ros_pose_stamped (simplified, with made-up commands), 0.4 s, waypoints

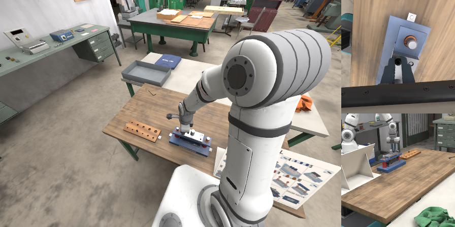R 343 260 139, -1 -1 -100, 92 40 -1, 12. Base. Camera -8 182 766, 56 26 -78, 42 -91 0
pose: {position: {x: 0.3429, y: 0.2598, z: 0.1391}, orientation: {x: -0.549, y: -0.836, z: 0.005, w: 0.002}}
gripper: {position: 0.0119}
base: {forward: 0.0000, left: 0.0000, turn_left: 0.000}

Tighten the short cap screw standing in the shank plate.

pose: {position: {x: 0.3432, y: 0.2602, z: 0.1393}, orientation: {x: -0.875, y: -0.485, z: 0.002, w: 0.000}}
gripper: {position: 0.0004}
base: {forward: 0.0001, left: 0.0000, turn_left: 0.000}
